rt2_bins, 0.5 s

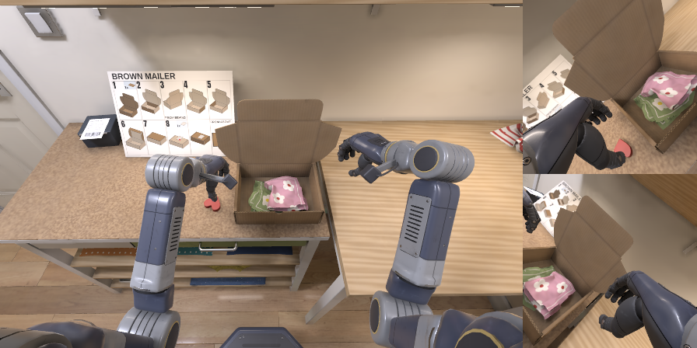R 520 -226 1007, 23 9 -97, 91 34 25, 30, tips 14 24 124, 21 69 125, 4 69 126, -13 70 121, -28 72 109. L 509 117 932, 5 -4 -100, -97 24 -6, 66, tips 15 -6 125, 21 -87 126, 4 -87 125, -13 -87 122, -27 -86 110. Base. Head 0 51. Camera 109 0 1479, 63 0 -78, 0 -100 0

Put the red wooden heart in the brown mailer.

0 128 128 128 128 128 128 175 128 128 128 128 128 128 128 128 128 128 128 128 128 128 128 125 150 81 135 135 231 80 128 128 128 128 128 128 128 128 128 128 128 128 128 128 128 128 128 128 128 128
